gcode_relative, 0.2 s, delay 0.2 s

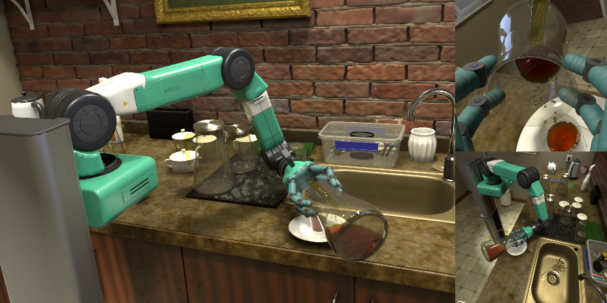R 361 -420 107, -70 -70 -14, -58 67 -47, 58, tips 19 -37 146, 18 38 146, -18 36 146, -18 -35 146. Camera -675 -690 608, 85 42 -33, 42 -91 -8

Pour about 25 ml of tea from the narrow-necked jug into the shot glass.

G91 G1 X-0.2 Y-0.2 Z1.4 A0.4 B-0.5 C0.0 S43.6
M100 (middle) 0.0 -1.0 -1.0
M100 (ring) 0.0 0.0 -1.0
